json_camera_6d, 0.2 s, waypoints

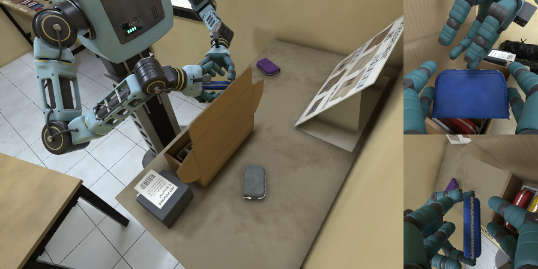R 44 -154 676, 74 -8 67, -1 99 13, 41, tips 19 -28 131, 19 29 131, -19 29 131, -19 -29 131. L 43 -176 721, -14 88 -46, -97 -4 22, 86, tips 19 53 133, 19 -49 134, -19 -55 132, -19 55 132. Base. Camera 659, -16 -61 -78
{"right": {"position": [0.044, -0.154, 0.676], "rotation": [0.671, 0.105, -0.734, -0.010, 0.991, 0.133], "gripper": 0.041, "thumb": [0.019, -0.028, 0.131], "index": [0.019, 0.029, 0.131], "middle": [-0.019, 0.029, 0.131], "ring": [-0.019, -0.029, 0.131]}, "left": {"position": [0.043, -0.176, 0.721], "rotation": [-0.178, -0.480, -0.859, -0.975, -0.036, 0.221], "gripper": 0.086, "thumb": [0.019, 0.053, 0.133], "index": [0.019, -0.049, 0.134], "middle": [-0.019, -0.055, 0.132], "ring": [-0.019, 0.055, 0.132]}, "base": [0.000, 0.000, 0.000]}

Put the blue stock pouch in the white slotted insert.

{"right": {"position": [0.048, -0.155, 0.695], "rotation": [0.671, 0.106, -0.734, -0.010, 0.991, 0.133], "gripper": 0.018, "thumb": [0.019, -0.016, 0.131], "index": [0.019, 0.017, 0.131], "middle": [-0.019, 0.017, 0.131], "ring": [-0.019, -0.017, 0.131]}, "left": {"position": [0.044, -0.176, 0.721], "rotation": [-0.178, -0.479, -0.859, -0.974, -0.035, 0.222], "gripper": 0.086, "thumb": [0.019, 0.054, 0.133], "index": [0.019, -0.049, 0.134], "middle": [-0.019, -0.049, 0.134], "ring": [-0.019, 0.049, 0.134]}, "base": [0.000, 0.000, 0.000]}
